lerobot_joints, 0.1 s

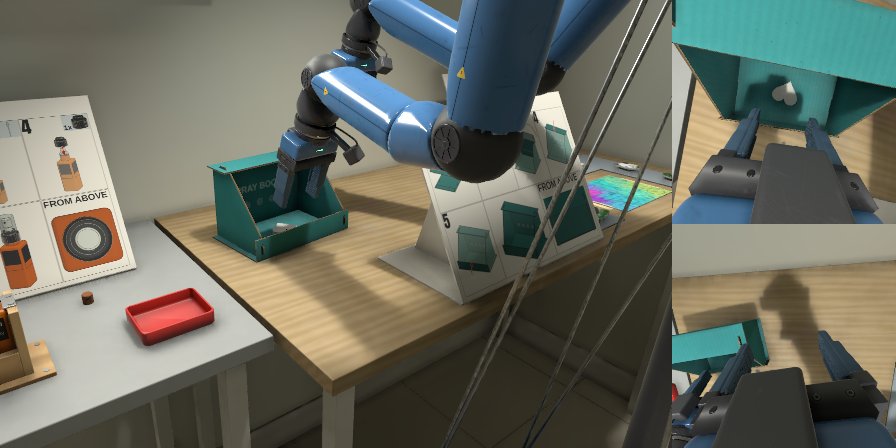R joints -22 24 91 -6 -99 18, 593 -29 211, 28 1 -96, 4 -100 0, 94. L joints -10 1 101 -4 -83 12, 508 158 95, 33 1 -95, 4 -100 0, 66. Torso joints 778. Base. Camera -185 698 410, 68 -62 -39, -67 -74 2
{"right_j1.pos": -22.2, "right_j2.pos": 24.3, "right_j3.pos": 90.5, "right_j4.pos": -5.6, "right_j5.pos": -99.5, "right_j6.pos": 18.5, "right_grip.pos": 99, "left_j1.pos": -9.6, "left_j2.pos": 0.7, "left_j3.pos": 100.8, "left_j4.pos": -3.9, "left_j5.pos": -82.8, "left_j6.pos": 11.8, "left_grip.pos": 70, "t1.pos": 777.5, "forward.pos": 0.0, "left.pos": 0.0, "turn_left.pos": 0.0}

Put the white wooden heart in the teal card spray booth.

{"right_j1.pos": -22.2, "right_j2.pos": 24.3, "right_j3.pos": 90.5, "right_j4.pos": -5.6, "right_j5.pos": -99.5, "right_j6.pos": 18.5, "right_grip.pos": 99, "left_j1.pos": -10.7, "left_j2.pos": -2.6, "left_j3.pos": 110.7, "left_j4.pos": -4.2, "left_j5.pos": -89.7, "left_j6.pos": 12.3, "left_grip.pos": 85, "t1.pos": 777.5, "forward.pos": -0.1, "left.pos": 0.1, "turn_left.pos": 0.0}
